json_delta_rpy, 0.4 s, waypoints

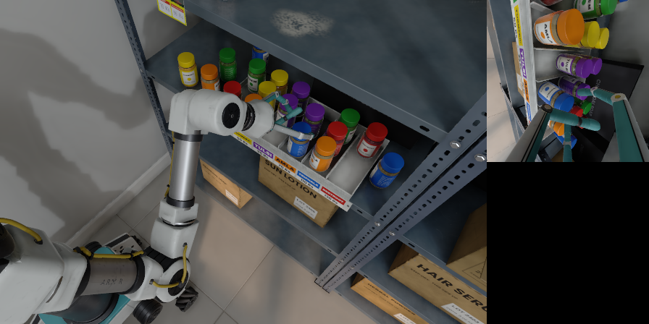R 663 -285 909, 71 -18 -68, 57 -41 71, 83, tips 0 54 154, 25 15 199, -53 30 199. Base. Camera 182 -520 1573, 40 33 -85, 63 -77 0

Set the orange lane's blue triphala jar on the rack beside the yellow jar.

{"arm": {"position": {"x": 4.0, "y": -8.6, "z": -27.0}, "rotation": {"roll": 0.3, "pitch": 1.2, "yaw": -0.5}, "thumb": {"thumb_x": 0.0, "thumb_y": 0.0, "thumb_z": -0.1}, "index": {"index_x": 0.1, "index_y": 0.1, "index_z": 0.0}, "middle": {"middle_x": 0.3, "middle_y": -0.1, "middle_z": 0.0}}, "base": {"forward": 0.1, "left": 0.0, "turn_left": 0.0}}
